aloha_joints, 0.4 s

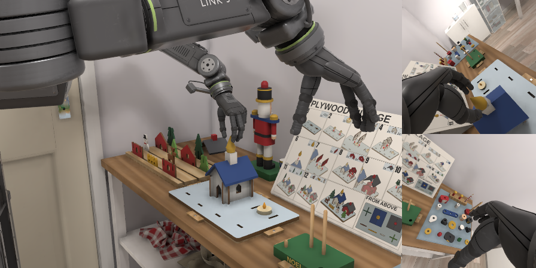R joints 65 84 -60 111 72 -63 29, 500 -401 1117, 0 0 -100, 100 0 0, 81, tips 13 -10 103, 18 89 104, 3 90 105, -11 90 102, -24 88 86. L joints 85 51 -111 96 112 -32 -42, 507 158 949, 0 -3 -100, -35 94 -3, 38, tips 12 -14 104, 20 -65 105, 6 -64 106, -8 -35 55, -18 -33 50. Torso joints 816. Base. Camera 203 -954 1280, 19 94 -27, 98 -21 -4
[1.484, 0.893, -1.940, 1.679, 1.950, -0.565, -0.733, 0.47, 0.012, -0.014, 0.104, 0.020, -0.065, 0.105, 0.006, -0.064, 0.106, -0.008, -0.035, 0.055, -0.018, -0.033, 0.050, 1.143, 1.469, -1.052, 1.932, 1.264, -1.095, 0.511, 1.00, 0.013, -0.010, 0.103, 0.018, 0.089, 0.104, 0.003, 0.090, 0.105, -0.011, 0.090, 0.102, -0.024, 0.088, 0.086, 0.816, 0.000, 0.000, 0.000]

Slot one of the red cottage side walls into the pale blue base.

[1.551, 0.913, -1.944, 1.719, 1.957, -0.604, -0.694, 0.47, 0.012, -0.013, 0.104, 0.020, -0.065, 0.105, 0.006, -0.064, 0.106, -0.008, -0.034, 0.055, -0.018, -0.033, 0.049, 1.145, 1.468, -1.051, 1.932, 1.265, -1.099, 0.510, 1.00, 0.013, -0.010, 0.103, 0.018, 0.089, 0.104, 0.003, 0.090, 0.105, -0.011, 0.090, 0.102, -0.024, 0.088, 0.086, 0.815, 0.000, 0.000, 0.000]
